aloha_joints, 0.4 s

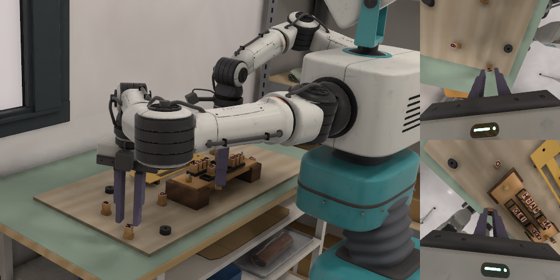R joints 106 -10 -103 91 106 -75 53, 329 123 90, 0 0 -100, 68 -73 0, 15. L joints 99 83 -104 120 88 -85 -26, 357 385 61, 0 0 -100, -89 -46 0, 27. Torso joints 358. Base. Camera -451 1110 615, 61 -73 -32, -75 -66 8
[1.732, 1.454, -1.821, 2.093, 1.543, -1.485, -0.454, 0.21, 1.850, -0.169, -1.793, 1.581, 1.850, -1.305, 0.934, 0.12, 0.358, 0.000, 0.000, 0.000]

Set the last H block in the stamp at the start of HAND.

[1.732, 1.454, -1.821, 2.093, 1.542, -1.484, -0.454, 0.21, 1.854, 0.111, -1.735, 1.665, 1.841, -1.419, 0.312, 0.06, 0.358, 0.000, 0.000, 0.000]
